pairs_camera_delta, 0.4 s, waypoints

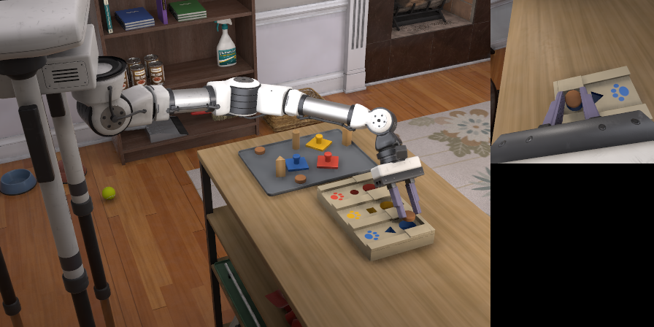R 387 113 1484, 26 95 -15, -94 21 -27, 30. Base. Camera 966, -4 -85 -53

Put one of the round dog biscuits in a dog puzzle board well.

position x=+2 y=+13 z=+9 rotation rx=+0.0 ry=-0.4 rz=-0.3 grip=-2 | base forward=+0 left=+0 turn_left=+0.0
